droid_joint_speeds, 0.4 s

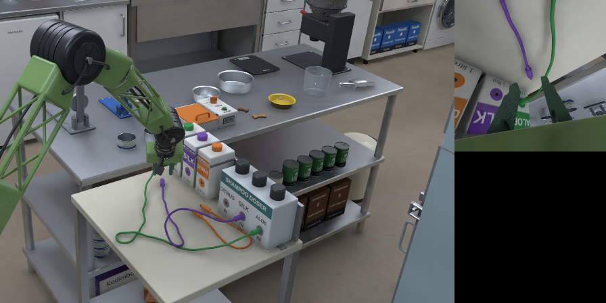R joints -6 36 101 37 29 -76, 909 168 67, 26 33 -91, -78 62 0, 40. Torso joints 566. Base. Camera -179 -986 1053, 67 55 -49, 67 -74 9

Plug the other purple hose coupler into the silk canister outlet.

[-0.05, 0.17, -0.03, 0.13, -0.16, -0.03, 0.75, 0.000, 0.000, 0.000, 0.000]
